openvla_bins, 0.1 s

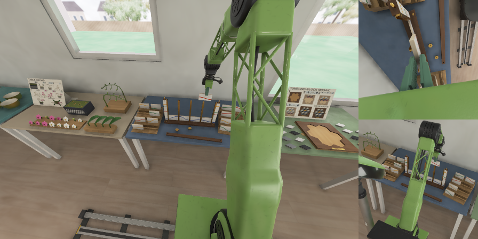R 209 -188 924, 0 72 70, -15 69 -71, 10. Base. Camera 1588, 0 -72 -70

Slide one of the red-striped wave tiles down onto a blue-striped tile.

110 122 129 128 128 126 16 128 128 128
